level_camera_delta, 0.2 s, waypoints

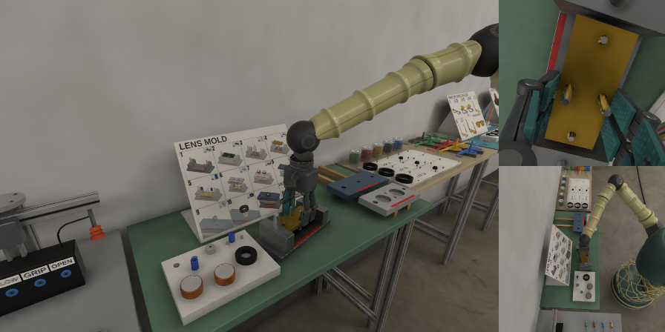R 136 409 614, 0 100 0, -69 0 73, 56. Camera 475, -1 38 92, 100 2 0

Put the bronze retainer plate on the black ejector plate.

R500509500500500500488
